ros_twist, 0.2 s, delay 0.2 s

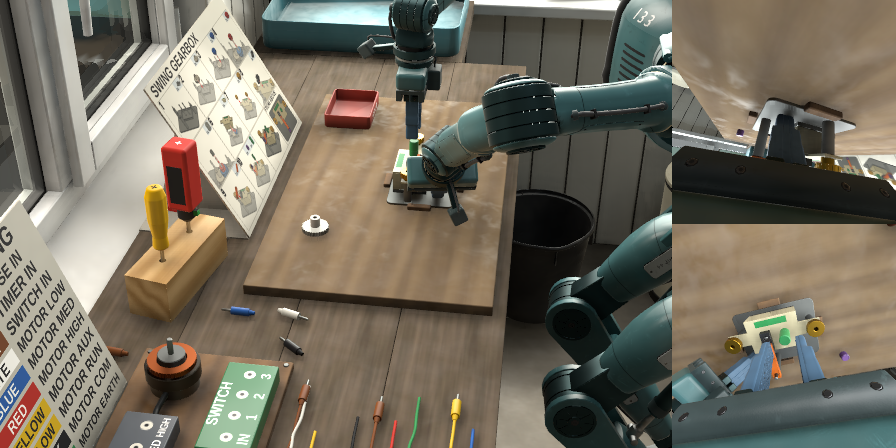R 471 -10 121, 0 0 -100, -1 -100 0, 30. L 420 58 37, 11 -67 -74, 98 18 -1, 0. Base. Camera 288 1635 973, 16 -83 -54, -98 -18 -2

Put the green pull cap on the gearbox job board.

right_twist: {linear: {x: -0.001, y: -0.007, z: -0.079}, angular: {x: 0.04, y: -0.03, z: 0.00}}
right_gripper: {position: 0.030}
left_twist: {linear: {x: 0.000, y: 0.000, z: 0.000}, angular: {x: 0.00, y: 0.00, z: 0.00}}
left_gripper: {position: 0.000}
cmd_vel: {linear: {x: 0.000, y: 0.000}, angular: {z: 0.00}}
